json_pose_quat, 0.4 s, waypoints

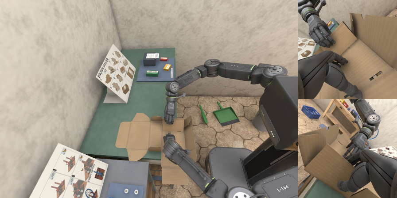R 568 -106 51, 6 17 -98, 4 98 17, 47, tips 13 13 104, 18 73 105, 4 74 105, -11 74 102, -23 69 92. L 567 50 13, 4 0 -100, -8 100 0, 78, tips 14 4 105, 18 -84 106, 3 -87 104, -11 -86 103, -24 -85 87. Base. Camera 577 416 844, 14 -65 -75, -99 -11 -10
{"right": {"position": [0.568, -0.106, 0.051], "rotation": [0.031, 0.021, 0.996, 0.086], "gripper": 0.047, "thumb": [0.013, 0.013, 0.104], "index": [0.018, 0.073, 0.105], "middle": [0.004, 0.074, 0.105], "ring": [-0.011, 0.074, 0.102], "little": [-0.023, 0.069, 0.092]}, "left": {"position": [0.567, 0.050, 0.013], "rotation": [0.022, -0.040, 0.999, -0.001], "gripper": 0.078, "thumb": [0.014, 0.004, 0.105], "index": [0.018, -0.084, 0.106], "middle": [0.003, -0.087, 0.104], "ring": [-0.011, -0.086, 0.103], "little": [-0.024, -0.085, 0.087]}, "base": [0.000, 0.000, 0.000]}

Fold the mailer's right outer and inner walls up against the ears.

{"right": {"position": [0.570, -0.111, 0.039], "rotation": [0.027, 0.021, 0.997, 0.073], "gripper": 0.033, "thumb": [0.013, 0.014, 0.105], "index": [0.018, 0.068, 0.105], "middle": [0.004, 0.071, 0.105], "ring": [-0.011, 0.073, 0.102]}, "left": {"position": [0.568, 0.052, 0.004], "rotation": [0.018, -0.039, 0.999, 0.006], "gripper": 0.077, "thumb": [0.013, 0.004, 0.105], "index": [0.017, -0.084, 0.106], "middle": [0.003, -0.086, 0.105], "little": [-0.024, -0.085, 0.088]}}
